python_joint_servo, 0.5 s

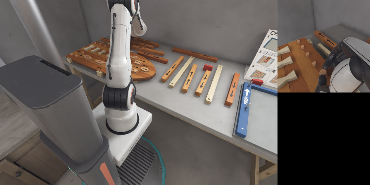R joints -24 23 102 56 50 -65, 538 438 917, -39 47 -79, 77 64 0, 6, tips 24 46 154, 26 83 156, 9 64 89, -14 60 80, -31 60 72. Torso joints 421. Base. Camera -234 -299 1409, 60 41 -69, 55 -83 -1
arm.servo_j([-0.420, 0.409, 1.789, 0.974, 0.875, -1.136])
arm.gripper.move(0.006)
arm.move_thumb(0.024, 0.046, 0.154)
arm.move_index(0.026, 0.083, 0.156)
arm.move_middle(0.009, 0.064, 0.089)
arm.move_ring(-0.014, 0.060, 0.080)
arm.move_little(-0.031, 0.060, 0.072)
torso.move(0.421)
base.move(0.000, 0.000, 0.000)

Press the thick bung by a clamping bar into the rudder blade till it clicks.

arm.servo_j([-0.410, 0.431, 1.793, 1.014, 0.893, -1.181])
arm.gripper.move(0.000)
arm.move_thumb(0.025, 0.052, 0.152)
arm.move_index(0.027, 0.078, 0.154)
arm.move_middle(0.009, 0.063, 0.090)
arm.move_ring(-0.014, 0.061, 0.079)
arm.move_little(-0.030, 0.060, 0.072)
